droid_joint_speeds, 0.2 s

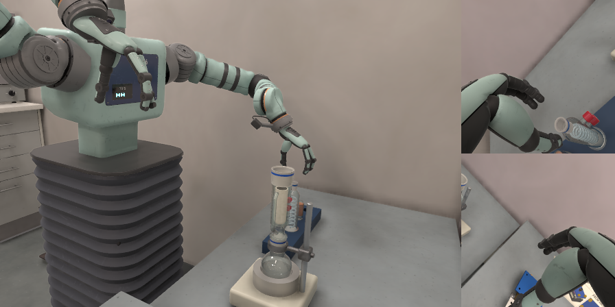R joints 15 136 -4 130 114 -45 60, 397 -318 445, 0 0 -100, 100 0 0, 81, tips 13 -10 103, 18 89 104, 3 90 105. L joints 55 61 -59 117 63 -87 96, 493 198 222, 0 0 -100, -100 0 0, 48, tips 13 -9 104, 20 -70 105, 5 -70 105. Torso joints 276. Base. Camera 774 -661 496, -48 84 -26, 87 50 2

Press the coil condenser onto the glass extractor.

[0.00, 0.00, 0.00, 0.00, 0.00, 0.00, 0.00, 0.00, 0.000, 0.000, 0.000, 0.000, 0.000, 0.000, 0.000, 0.000, 0.000, -0.04, -0.03, -0.02, -0.03, -0.07, 0.04, -0.01, 0.40, 0.000, 0.000, 0.000, 0.000, 0.000, 0.000, 0.000, 0.000, 0.000, 0.000, 0.000, 0.000, 0.00]
